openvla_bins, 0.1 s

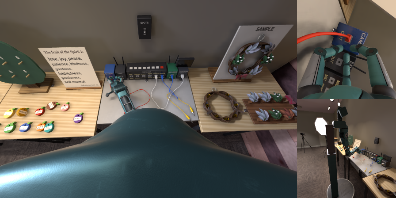R -266 -158 804, -39 -67 64, 9 -71 -69, 19, tips 0 -19 152, 17 10 152, -13 7 150. Base. Head 1 64. Camera 717, 0 -44 -90

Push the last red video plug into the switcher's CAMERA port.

129 129 125 128 140 121 41 128 128 128 128 128 128 127 129 129 128 128 128 128 128
